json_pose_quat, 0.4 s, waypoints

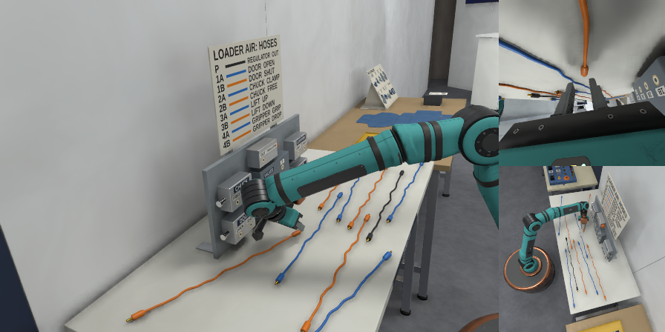R 696 319 45, 0 -71 -71, 100 0 0, 28. Camera 63 1135 650, 66 -66 -36, -73 -68 -8
{"arm": {"position": [0.696, 0.319, 0.045], "rotation": [0.269, 0.652, 0.654, -0.272], "gripper": 0.028}}

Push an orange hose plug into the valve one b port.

{"arm": {"position": [0.704, 0.314, 0.017], "rotation": [0.273, 0.643, 0.664, -0.266]}}
